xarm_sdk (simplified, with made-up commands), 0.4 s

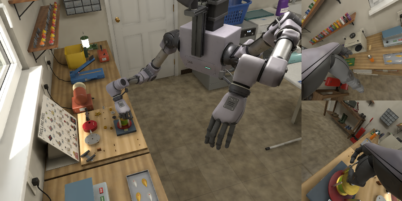R 419 -301 107, 0 7 -100, 27 96 6, 9, tips 15 29 108, 22 61 110, 5 44 65, -12 42 57, -28 39 52. L 592 425 556, 0 0 -100, -100 0 0, 96, tips 15 12 123, 26 -105 124, 5 -106 125, -16 -106 122, -40 -102 103. Base. Camera 1147 696 1127, -56 -59 -59, -69 72 -7
right.set_servo_cartesian([419.3, -300.6, 107.0, 176.3, -1.3, 164.5])
right.set_gripper_position(76)
right.move_thumb(15.1, 29.3, 107.8)
right.move_index(22.2, 61.2, 109.9)
right.move_middle(5.0, 44.4, 64.6)
right.move_ring(-11.7, 42.3, 57.2)
right.move_little(-27.6, 39.5, 52.4)
left.set_servo_cartesian([592.3, 424.9, 555.7, -180.0, 0.0, -90.0])
left.set_gripper_position(850)
left.move_thumb(15.0, 12.0, 123.1)
left.move_index(25.9, -105.4, 124.4)
left.move_middle(5.0, -106.2, 125.3)
left.move_ring(-16.1, -106.4, 121.7)
left.move_little(-39.7, -102.0, 103.2)
base.move(0.0, 0.0, 0.0)

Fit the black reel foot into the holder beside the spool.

right.set_servo_cartesian([419.3, -300.6, 118.0, 176.3, -1.3, 164.5])
right.move_thumb(15.1, 30.3, 108.8)
right.move_index(22.0, 63.5, 109.9)
right.move_middle(5.0, 43.3, 73.1)
right.move_ring(-11.5, 40.3, 65.6)
right.move_little(-27.5, 38.1, 58.2)
base.move(0.1, 0.1, 0.0)
